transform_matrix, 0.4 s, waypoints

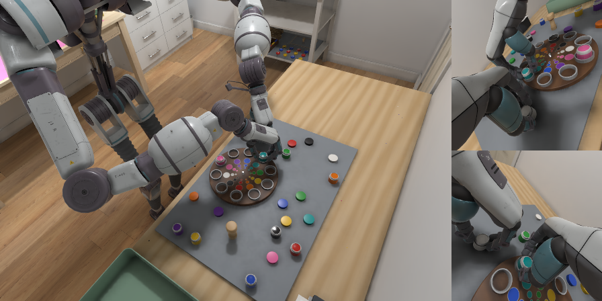R 626 90 56, 1 0 -100, 82 57 1, 24, tips 21 32 153, 30 78 155, 6 76 154. L 562 181 39, 0 0 -100, -82 57 0, 24, tips 21 -34 153, 30 -79 155, 6 -78 154. Base. Camera 930 -486 846, -42 50 -76, 82 56 -8
right matrix: -0.573 0.820 0.007 0.626 0.820 0.573 0.000 0.090 -0.004 0.006 -1.000 0.056; gripper: 0.024; thumb: 0.021 0.032 0.153; index: 0.030 0.078 0.155; middle: 0.006 0.076 0.154
left matrix: -0.569 -0.823 0.002 0.562 -0.823 0.569 -0.003 0.181 0.001 -0.004 -1.000 0.039; gripper: 0.024; thumb: 0.021 -0.034 0.153; index: 0.030 -0.079 0.155; middle: 0.006 -0.078 0.154
base: 0.000 0.000 0.000

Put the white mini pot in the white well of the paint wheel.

right matrix: -0.564 0.826 0.001 0.626 0.826 0.564 0.000 0.091 -0.001 0.001 -1.000 0.056; gripper: 0.030; thumb: 0.021 0.029 0.153; index: 0.030 0.081 0.155; middle: 0.005 0.080 0.154
left matrix: -0.569 -0.823 0.003 0.562 -0.823 0.569 -0.003 0.181 0.001 -0.004 -1.000 0.040; gripper: 0.009; thumb: 0.022 -0.046 0.150; index: 0.030 -0.070 0.153; middle: 0.006 -0.075 0.153
